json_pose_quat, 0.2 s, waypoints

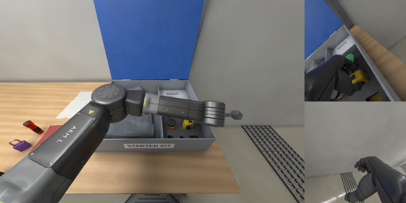R 399 -528 332, 24 -20 -95, 73 -61 31, 78, tips 15 0 124, 21 93 126, 4 93 125, -13 93 122, -27 92 108. L 425 -197 92, 0 0 -100, -100 2 0, 27, tips 15 -24 125, 21 -66 126, 4 -67 125, -13 -67 121, -27 -63 109. Base. Head 0 38. Camera 126 -4 525, 72 0 -69, 0 -100 0
{"right": {"position": [0.399, -0.528, 0.332], "rotation": [0.141, 0.896, 0.416, 0.067], "gripper": 0.078, "thumb": [0.015, 0.000, 0.124], "index": [0.021, 0.093, 0.126], "middle": [0.004, 0.093, 0.125], "ring": [-0.013, 0.093, 0.122], "little": [-0.027, 0.092, 0.108]}, "left": {"position": [0.425, -0.197, 0.092], "rotation": [0.001, 0.700, -0.714, 0.000], "gripper": 0.027, "thumb": [0.015, -0.024, 0.125], "index": [0.021, -0.066, 0.126], "middle": [0.004, -0.067, 0.125], "ring": [-0.013, -0.067, 0.121], "little": [-0.027, -0.063, 0.109]}, "base": [0.000, 0.000, 0.000], "head": [0.001, 0.665]}

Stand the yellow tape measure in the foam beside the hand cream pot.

{"right": {"ring": [-0.013, 0.094, 0.122], "little": [-0.027, 0.095, 0.107]}, "left": {"position": [0.425, -0.197, 0.089], "rotation": [0.001, 0.700, -0.714, 0.001], "gripper": 0.012, "thumb": [0.016, -0.045, 0.119], "index": [0.020, -0.054, 0.122], "middle": [0.004, -0.063, 0.123], "ring": [-0.012, -0.065, 0.120], "little": [-0.027, -0.064, 0.109]}, "head": [0.003, 0.664]}
